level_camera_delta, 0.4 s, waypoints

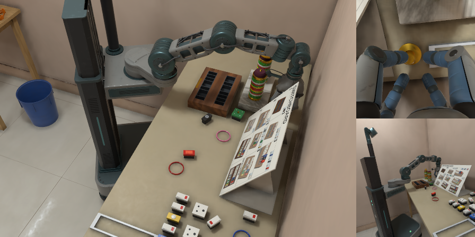R 450 1059 1045, 0 100 0, 95 0 31, 42, tips 0 -31 158, 30 0 157, 0 30 157, -30 0 157. Base. Camera 1134, 0 74 67, 100 0 0

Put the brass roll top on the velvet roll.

R495548486500501500501t500500500i500500500m500500500r500500500 B500500500
